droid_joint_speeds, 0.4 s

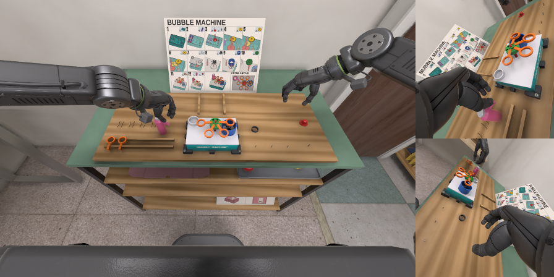R joints 99 63 -100 87 123 -63 -52, 538 -287 161, 0 1 -100, 37 93 1, 46, tips 13 10 104, 20 69 105, 5 69 106, -8 34 56, -18 34 49. L joints 119 52 -126 125 66 -40 48, 482 131 140, 6 0 -100, -80 60 -4, 12, tips 13 -27 104, 20 -52 105, 5 -52 106, -9 -34 55, -18 -33 50. Torso joints 683. Base. Head 0 54. Camera 126 0 522, 58 0 -82, 0 -100 0

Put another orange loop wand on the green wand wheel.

[0.00, 0.00, 0.00, 0.00, 0.00, 0.00, 0.00, 0.43, 0.000, 0.000, 0.000, 0.000, 0.000, 0.000, 0.000, 0.000, 0.000, 0.000, 0.000, 0.000, 0.000, 0.000, 0.000, -0.29, 0.43, 0.20, -0.27, 1.19, 0.05, -2.08, 0.84, 0.000, 0.000, 0.000, 0.000, 0.000, 0.000, 0.000, 0.000, 0.000, 0.000, 0.000, 0.000, 0.000, 0.000, 0.000, 0.000, 0.000, 0.000, 0.000, 0.00, 0.00]
